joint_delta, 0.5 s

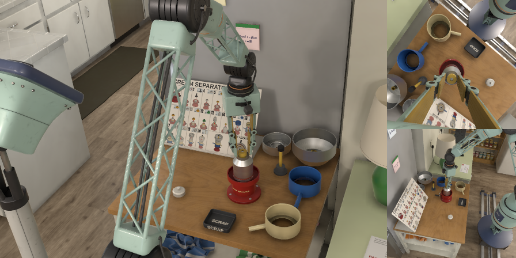R joints 30 28 109 0 43 147, 638 -347 952, 0 0 -100, -6 100 0, 41. Torso joints 24. Base. Camera -825 -172 1992, 84 0 -54, -6 -100 -8

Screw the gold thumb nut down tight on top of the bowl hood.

R500500499499502027500 B500500500
